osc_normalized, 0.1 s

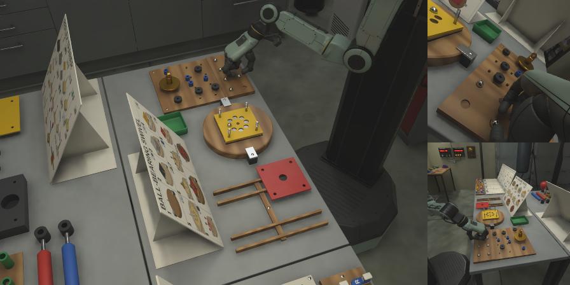R 270 -412 13, 0 0 -100, 87 -50 0, 11, tips 22 35 129, 24 77 131, 8 53 89, -13 48 79. Base. Camera 1275 382 1071, -49 -45 -75, -67 75 -2

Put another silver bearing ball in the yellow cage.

[0.001, -0.001, -0.021, 0.000, 0.000, 0.000, 0.82, 0.000, 0.000, 0.000, 0.000, 0.000, 0.000, 0.000, 0.000, 0.000, 0.000, 0.000, 0.000, 0.000, 0.000, 0.000]
